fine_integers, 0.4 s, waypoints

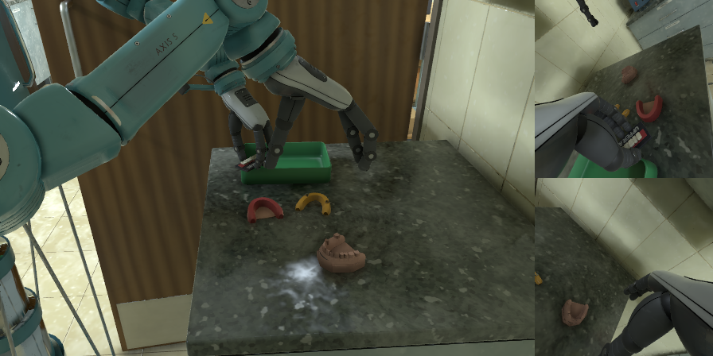R 559 -96 209, 0 0 -100, 100 0 0, 96, tips 15 -12 123, 21 106 124, 4 106 125. L 476 184 74, 0 0 -100, -73 68 0, 29, tips 15 -25 124, 21 -69 126, 4 -69 125. Camera 473 -595 461, 4 87 -49, 100 -5 -1
55894,-9629,20875,-22200,-22226,-4,9600,1500,-1199,12308,2123,10561,12426,403,10631,12534,47591,18417,7351,-12582,28744,-28,2855,1533,-2535,12447,2145,-6877,12570,399,-6902,12529

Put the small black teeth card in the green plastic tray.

55892,-9635,20874,-22203,-22227,3,9600,1500,-1198,12309,2123,10560,12426,403,10630,12534,50196,28081,7013,-10238,29682,61,1410,1697,-4431,11928,2080,-5475,12208,418,-6309,12321
